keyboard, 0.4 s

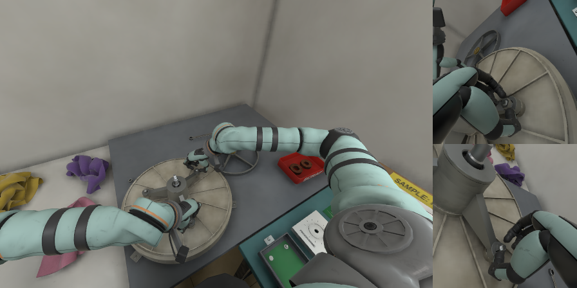R -50 493 387, 0 100 0, -96 0 28, 11, tips 15 23 91, 15 56 91, 6 37 62. L -53 494 202, 0 100 -2, -50 -1 -86, 10, tips 14 -23 90, 15 -56 92, 5 -36 62. Base. Head -30 38. Camera 561, 3 68 73, 100 -5 0

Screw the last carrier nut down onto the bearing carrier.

R> d1 L> r1 s1 q30 x7 thumb 0 -1 0 index 0 7 0
